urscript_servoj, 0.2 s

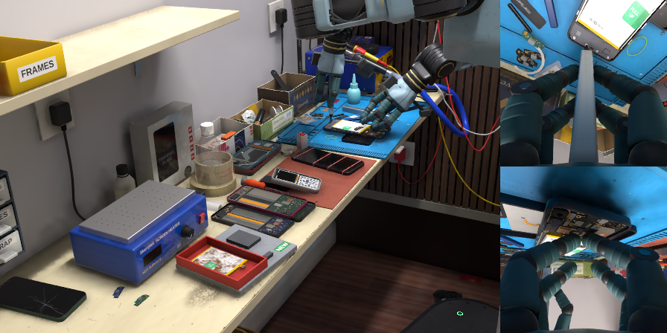R joints 18 44 -70 123 4 -49 -49, 378 -22 41, 54 47 -70, -66 75 0, 0, tips 17 -10 128, 19 6 126, -19 16 130, -19 -15 131. L joints 75 7 -96 72 -113 81 -157, 511 3 81, 16 12 -98, -69 72 -3, 7, tips 18 13 131, 19 -10 131, -19 -4 129, -19 6 130. Torso joints 690. Base. Camera -528 1255 645, 66 -62 -42, -70 -71 -5
servoj([0.3199, 0.7624, -1.2141, 2.1420, 0.0656, -0.8575, -0.8604]) # right
rq_move(254) # right
set_thumb([0.017, -0.010, 0.128]) # right
set_index([0.019, 0.006, 0.126]) # right
set_middle([-0.019, 0.016, 0.130]) # right
set_ring([-0.019, -0.015, 0.131]) # right
servoj([1.3095, 0.1153, -1.6750, 1.2512, -1.9770, 1.4157, -2.7378]) # left
rq_move(240) # left
set_thumb([0.018, 0.013, 0.131]) # left
set_index([0.019, -0.010, 0.131]) # left
set_middle([-0.019, -0.004, 0.129]) # left
set_ring([-0.019, 0.006, 0.130]) # left
set_torso([0.690])
set_base([0.000, 0.000, 0.0000])

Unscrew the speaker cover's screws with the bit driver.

servoj([0.3186, 0.7583, -1.2168, 2.1204, 0.0679, -0.8435, -0.8605]) # right
rq_move(216) # right
set_thumb([0.018, -0.016, 0.131]) # right
set_index([0.019, 0.017, 0.131]) # right
set_middle([-0.019, 0.016, 0.131]) # right
set_ring([-0.019, -0.016, 0.131]) # right
servoj([1.3015, 0.1049, -1.6734, 1.2288, -1.9780, 1.4223, -2.6888]) # left
rq_move(255) # left
set_thumb([0.019, -0.002, 0.124]) # left
set_index([0.020, 0.015, 0.116]) # left
set_middle([-0.019, 0.015, 0.118]) # left
set_ring([-0.019, -0.015, 0.118]) # left
set_torso([0.689])
set_base([0.000, 0.000, -0.0001])
